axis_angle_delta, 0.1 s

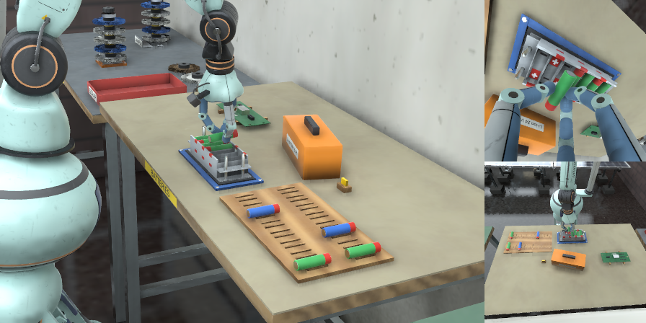R 361 -8 93, 10 15 -98, 0 99 15, 10, tips 0 -24 147, 6 5 146, -6 5 146. Base. Camera -205 -1324 629, 39 83 -39, 91 -42 2

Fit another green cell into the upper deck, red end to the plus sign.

position: 0.0 0.2 -1.0; rotation: 0.99 -0.12 0.01 0.4; gripper: 0.0; thumb: 0.0 1.2 -0.5; index: -1.2 -0.9 -0.9; middle: 1.2 -0.9 -0.8
